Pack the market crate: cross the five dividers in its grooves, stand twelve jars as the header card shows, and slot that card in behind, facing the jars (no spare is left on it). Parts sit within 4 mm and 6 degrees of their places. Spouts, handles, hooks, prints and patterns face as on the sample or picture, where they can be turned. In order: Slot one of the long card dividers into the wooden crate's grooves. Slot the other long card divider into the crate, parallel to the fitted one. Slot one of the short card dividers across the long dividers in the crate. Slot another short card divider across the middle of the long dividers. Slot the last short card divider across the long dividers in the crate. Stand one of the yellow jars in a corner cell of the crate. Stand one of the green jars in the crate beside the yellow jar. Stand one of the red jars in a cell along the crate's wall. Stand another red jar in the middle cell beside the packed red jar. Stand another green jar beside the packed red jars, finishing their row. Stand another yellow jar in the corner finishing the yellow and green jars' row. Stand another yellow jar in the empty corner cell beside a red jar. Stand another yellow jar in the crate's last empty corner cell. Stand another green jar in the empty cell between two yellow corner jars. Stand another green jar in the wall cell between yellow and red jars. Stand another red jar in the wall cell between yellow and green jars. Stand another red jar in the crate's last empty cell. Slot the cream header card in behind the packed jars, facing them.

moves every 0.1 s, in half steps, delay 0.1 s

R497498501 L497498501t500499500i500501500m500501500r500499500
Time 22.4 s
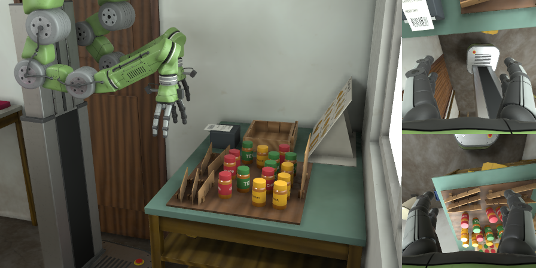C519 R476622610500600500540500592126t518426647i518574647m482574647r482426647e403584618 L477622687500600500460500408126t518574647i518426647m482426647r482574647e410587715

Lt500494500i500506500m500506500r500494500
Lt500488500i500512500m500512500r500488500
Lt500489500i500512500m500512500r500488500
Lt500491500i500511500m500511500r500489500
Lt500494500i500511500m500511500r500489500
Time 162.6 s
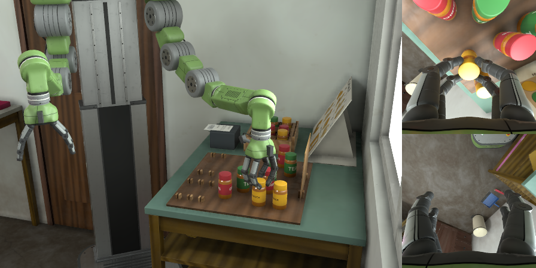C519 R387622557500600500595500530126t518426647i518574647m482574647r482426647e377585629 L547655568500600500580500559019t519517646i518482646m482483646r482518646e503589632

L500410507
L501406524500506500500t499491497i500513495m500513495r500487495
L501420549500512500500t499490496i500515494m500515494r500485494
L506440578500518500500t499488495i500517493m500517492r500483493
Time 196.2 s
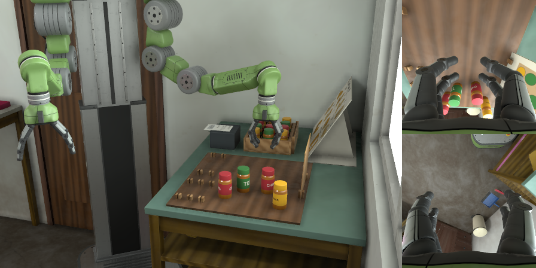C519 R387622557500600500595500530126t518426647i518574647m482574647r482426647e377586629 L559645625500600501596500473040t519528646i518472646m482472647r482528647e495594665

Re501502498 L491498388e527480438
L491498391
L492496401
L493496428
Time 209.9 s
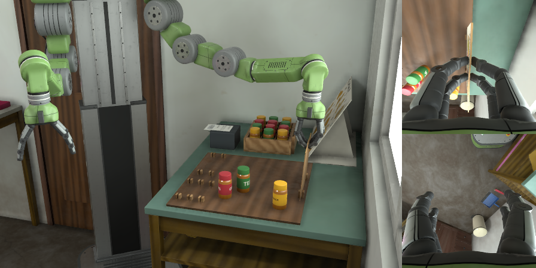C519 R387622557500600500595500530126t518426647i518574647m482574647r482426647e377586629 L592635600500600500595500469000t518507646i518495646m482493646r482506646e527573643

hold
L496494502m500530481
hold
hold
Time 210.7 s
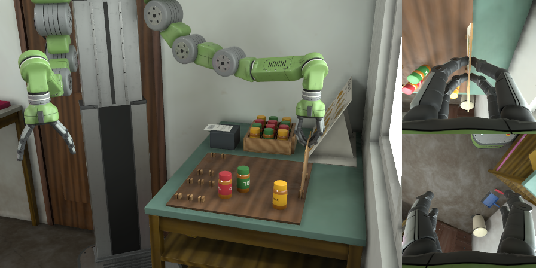C519 R387622557500600500595500530126t518426647i518574647m482574647r482426647e377586629 L592633600500600500595500469000t518507645i518495646m482494646r482506646e527573643

L496422509
L501418532
L503428557
L506444581
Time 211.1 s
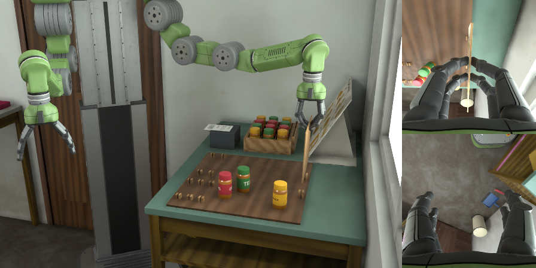C519 R387622557500600500595500530126t518426647i518574647m482574647r482426647e377586629 L592617606501600500595499469000t518507645i518495646m482494646r482506646e527567646

L508456597
L508470607502498501500
L511478610
L509486612
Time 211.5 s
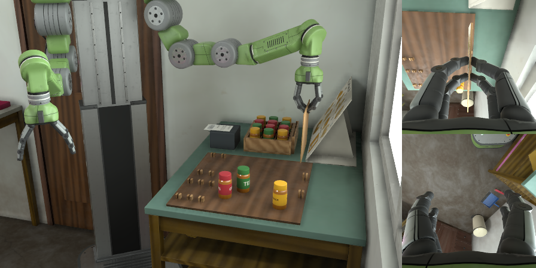C519 R387622557500600500595500530126t518426647i518574647m482574647r482426647e377586629 L595610626501600500595499470000t518507645i518495646m482494646r482506646e526567657

L509490612
L509494612
L509496612
L509498612502498501500
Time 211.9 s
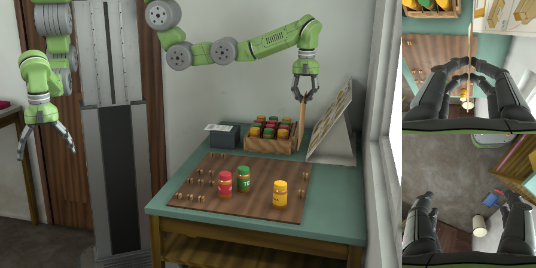C519 R387622557500600500595500530126t518426647i518574647m482574647r482426647e377586629 L596608646501600500595499470000t518507645i518495646m482494646r482506646e525567665

L509498609
L509498609
L511500610
L511502610503498499500
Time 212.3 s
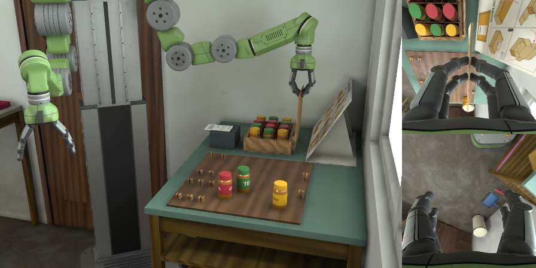C519 R387622557500600500595500530126t518426647i518574647m482574647r482426647e377586629 L599609669500600500596500471000t518507645i518495646m482494646r482506646e524566675

L509502609
L509504609
L509506609
L509508605
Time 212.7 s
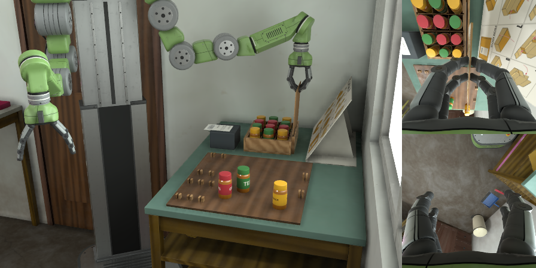C519 R387622557500600500595500530126t518426647i518574647m482574647r482426647e377586629 L601610692500600501596500472000t518507645i518495646m482494646r482506646e526566685

L508510597
L506510574
L502508547501498498500
L498502521
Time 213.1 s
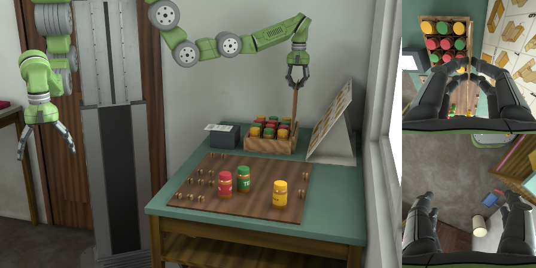C519 R387622557500600500595500530126t518426647i518574647m482574647r482426647e377586629 L603612709500600501596500472000t518507645i518495646m482494646r482506646e528565694

L498498506
hold
L497498501
hold
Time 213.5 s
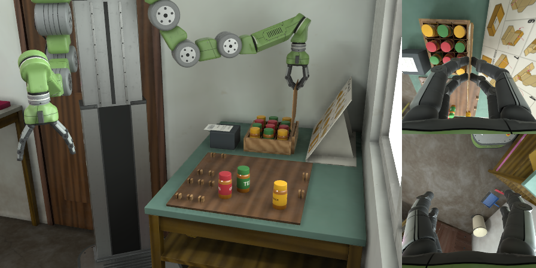C519 R387622557500600500595500530126t518426647i518574647m482574647r482426647e377586629 L603612711500600502596500473000t518507645i518495646m482494646r482506646e529566695

L496506502
L497514501500498500500
L497520501
L497520501
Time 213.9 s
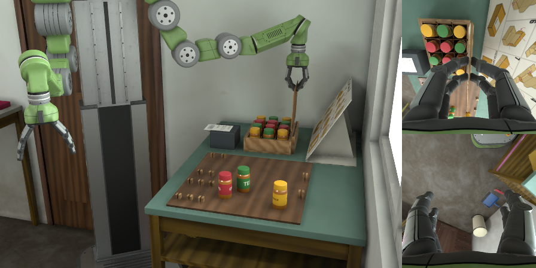C519 R387622557500600500595500530126t518426647i518574647m482574647r482426647e377586629 L603615711500600502596500473000t518507645i518495646m482494646r482506646e528567695

L499520502
L502520501
L506520499
L508518498
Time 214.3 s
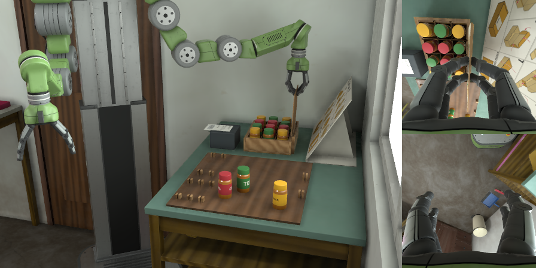C519 R387622557500600500595500530126t518426647i518574647m482574647r482426647e377586629 L603619711500600502596500473000t518507645i518495646m482494646r482506646e529569695

L504518498
L500520500
L494520501
L493516503
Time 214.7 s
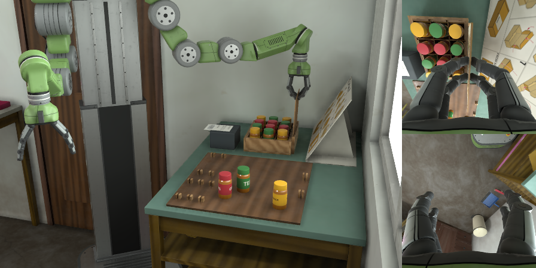C519 R387622557500600500595500530126t518426647i518574647m482574647r482426647e377586629 L605624710500600502596500474000t518507645i518495646m482494646r482506646e529571695

L496508502
hold
hold
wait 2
L496510502
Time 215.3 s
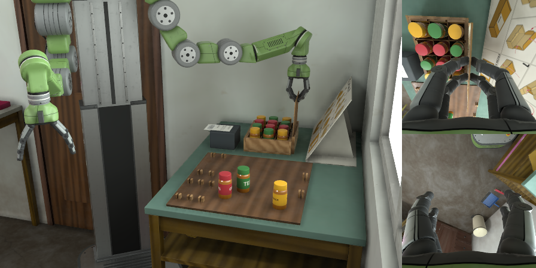C519 R387622557500600500595500530126t518426647i518574647m482574647r482426647e377586629 L604626710500600502596500473000t518507645i518495646m482494646r482506646e529572695

L496522502
L496528502
L497524501
L497518501
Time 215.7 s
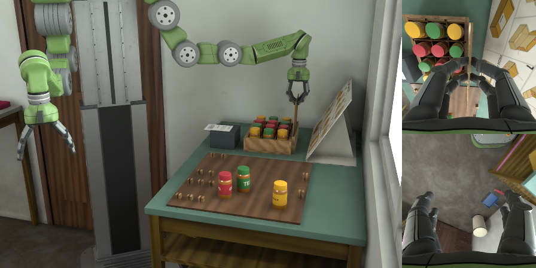C519 R387622557500600500595500530126t518426647i518574647m482574647r482426647e377586629 L604629711500600502596500474000t518507645i518495646m482494646r482506646e529574695

L497510501t500484491i500524486m500523487r500476486
Lt500494497i500509496m500508496r500491496
L496498502t500501500i500499500m500499500r500501500
Lt500501500i500499500m500499500r500501500
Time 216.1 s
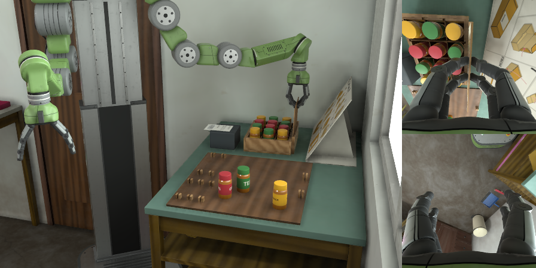C519 R387622557500600500595500530126t518426647i518574647m482574647r482426647e377586629 L604632710500600502596500474000t518508646i518494646m482493646r482507646e529576695

Lt500501500i500499500m500499500r500502500
Lt500502500i500498500m500499500r500502500
Lt500506500i500493500m500494500r500506500
Lt500508500i500491500m500492500r500508500
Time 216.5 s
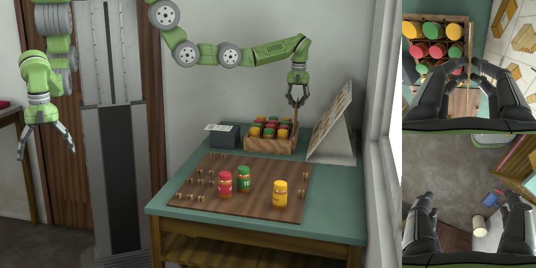C519 R387622557500600500595500530126t518426647i518574647m482574647r482426647e377586629 L604632711500600502596500474003t518511646i518491647m482491646r482510646e529576695

Lt500505500r500506500
Lt500500501i500497500m500498500r500502500
L497488501t500504500i500494500m500494500r500506500
L497474501t500510500i500490500m500489500r500511500
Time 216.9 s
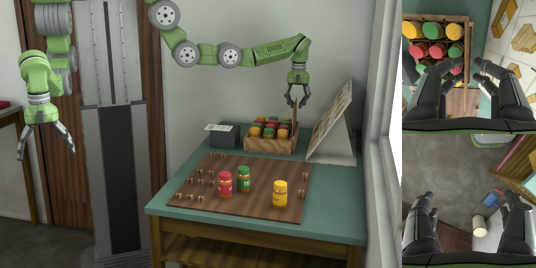C519 R387622557500600500595500530126t518426647i518574647m482574647r482426647e377586629 L604632711500600502596500474016t518516646i518484647m482484646r482516646e529576695

L494458501t500516500i500485500m500484500r500516500
L491446503i500487500r500513500
L472452510m500492500
L450468517
